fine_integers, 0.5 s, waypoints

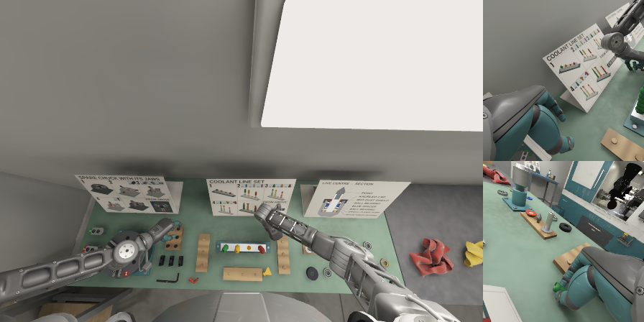R 186 -194 834, 6 -16 -99, -90 -43 1, 0, tips 15 35 124, 16 58 126, 7 43 70, -10 40 62. L 187 293 1025, -11 -18 -98, -88 47 1, 18, tips 15 -23 124, 15 -70 126, 6 -43 74, -10 -41 66. Base. Head 0 69. Camera 216 0 1816, 36 0 -93, 0 -100 0
18624,-19370,83430,25654,-16249,2113,23,1507,3529,12363,1582,5762,12553,668,4342,6982,-981,4017,6187,18665,29299,102458,15208,-25347,1445,1836,1467,-2338,12437,1498,-7026,12559,618,-4322,7389,-986,-4055,6588,0,0,0,-11,11985

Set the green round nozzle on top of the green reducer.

18672,-19367,83293,25666,-16264,2146,0,1704,5067,11806,1861,4113,11925,674,4353,6448,-980,4115,5743,18683,29325,102467,15211,-25349,1443,1852,1477,-2347,12439,1482,-7002,12553,659,-4339,7443,-984,-4055,6598,0,-10,-1,-36,11969
